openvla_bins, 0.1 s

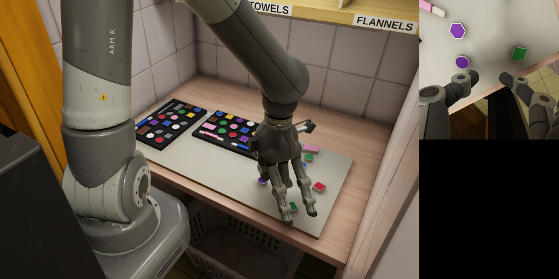R 152 104 778, 4 79 62, 35 57 -75, 31, tips 0 -28 176, 30 124 157, 0 26 179, -30 124 157. Camera 647, -4 -78 -63

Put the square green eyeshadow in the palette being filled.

138 135 123 128 132 132 53 128 128 128 128 128 128 128 128 128 128 128 128
